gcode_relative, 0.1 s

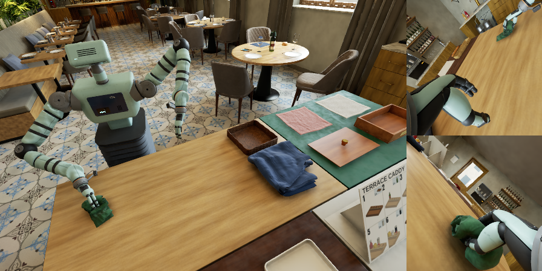R 543 -107 24, 46 23 -86, 77 38 51, 10, tips 13 29 104, 18 51 105, 2 53 105. L 324 361 181, 0 0 -100, -96 29 0, 48, tips 12 -9 105, 18 -70 105, 4 -70 105. Base. Camera 1218 313 853, -77 16 -62, 25 97 -6

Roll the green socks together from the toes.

T1 G91 G1 X-0.8 Y-0.6 Z1.6 A-1.1 B1.8 C0.0 S0.0
T2 G91 G1 X0.0 Y0.0 Z0.0 A0.0 B0.0 C0.0 S48.5
